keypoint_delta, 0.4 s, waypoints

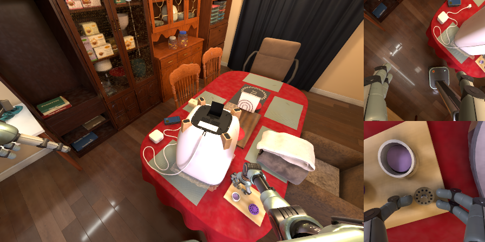R 360 922 327, 0 100 0, -54 -1 84, 41, tips 0 -30 129, 12 29 130, -12 28 130. L -406 339 218, 4 97 25, 100 -5 3, 126, tips 0 75 145, 12 -74 147, -12 -74 147. Base. Camera 929, 0 71 70, 100 0 0

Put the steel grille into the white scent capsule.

R500501500494500507505501490t500506500i500495500m500495500 L500500499500500501500500501 B500500500
